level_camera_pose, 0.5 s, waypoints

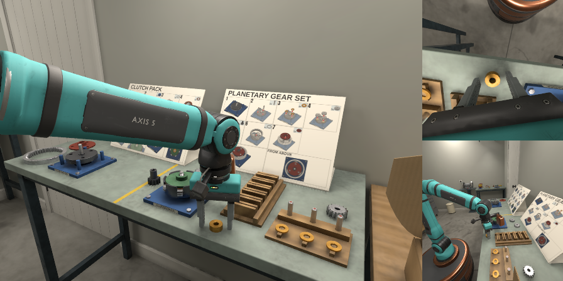R 9 388 530, 0 100 0, -99 0 15, 56. Camera 406, 0 32 95, 100 1 0
R502597382500600500401500515056

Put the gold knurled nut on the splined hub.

R502598382500600500401500515023
